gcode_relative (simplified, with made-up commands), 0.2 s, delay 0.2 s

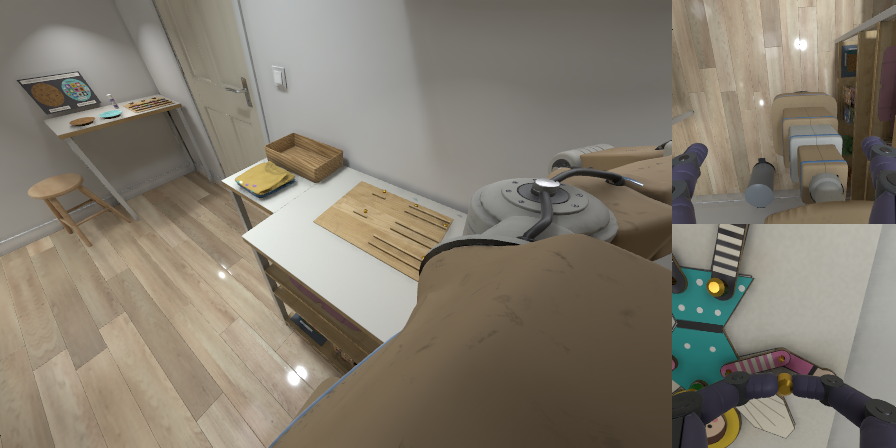R -59 -694 47, 1 0 -100, 99 14 1, 7, tips 0 -12 128, 0 12 129. L 384 142 410, 0 0 -100, 0 -100 0, 126, tips 0 75 146, 0 -74 147. Base. Head -50 45. Camera 69 -66 585, 45 -54 -71, -77 -64 0

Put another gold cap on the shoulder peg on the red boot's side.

T1 G91 G1 X-13.1 Y-3.3 Z-6.0 A0.0 B0.0 C0.0 S0.0
